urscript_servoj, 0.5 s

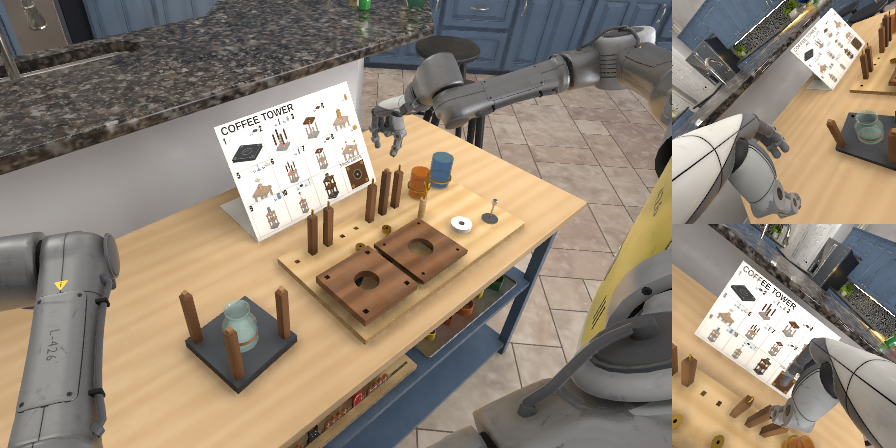R joints 35 75 -54 114 36 -61 74, 630 -419 241, 0 0 -100, 97 -24 0, 18, tips 15 27 134, 16 75 136, 7 47 80, -11 43 71. L joints 47 55 -44 93 71 -58 0, 726 286 262, 0 0 -100, -77 64 0, 60, tips 12 -13 134, 26 -89 135, 7 -89 135, -11 -44 71. Torso joints 861. Base. Camera 186 463 836, 42 -64 -65, -83 -56 2
servoj([0.6169, 1.3053, -0.9414, 1.9823, 0.6342, -1.0609, 1.2874]) # right
rq_move(211) # right
set_thumb([0.015, 0.027, 0.134]) # right
set_index([0.016, 0.075, 0.136]) # right
set_middle([0.007, 0.047, 0.080]) # right
set_ring([-0.011, 0.043, 0.071]) # right
servoj([0.8222, 0.9590, -0.7632, 1.6254, 1.2309, -1.0124, 0.0002]) # left
rq_move(108) # left
set_thumb([0.012, -0.013, 0.134]) # left
set_index([0.026, -0.089, 0.135]) # left
set_middle([0.007, -0.089, 0.135]) # left
set_ring([-0.011, -0.044, 0.071]) # left
set_torso([0.861])
set_base([0.000, 0.000, 0.0000])

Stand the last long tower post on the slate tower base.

servoj([0.5487, 1.2682, -0.9637, 1.8618, 0.5558, -0.9443, 1.2804]) # right
rq_move(210) # right
set_thumb([0.014, 0.026, 0.134]) # right
set_middle([0.006, 0.048, 0.080]) # right
set_ring([-0.011, 0.044, 0.071]) # right
servoj([0.8229, 0.9601, -0.7628, 1.6271, 1.2309, -1.0137, 0.0016]) # left
rq_move(107) # left
set_thumb([0.013, -0.012, 0.134]) # left
set_index([0.025, -0.089, 0.135]) # left
set_base([0.000, 0.000, -0.0003])
